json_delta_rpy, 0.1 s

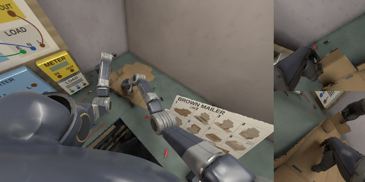R 499 265 16, 14 0 -99, 7 100 0, 55, tips 13 -1 125, 14 94 126, 6 44 73, -10 40 65, -21 40 58. L 541 494 91, -1 -1 -100, -22 -98 1, 0, tips 17 -35 106, 20 -49 107, 6 -47 63, -10 -43 56, -22 -41 51. Base. Head 20 55. Camera 98 26 665, 53 20 -82, 35 -94 0

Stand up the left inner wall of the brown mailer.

{"right": {"grip": 0.58}}
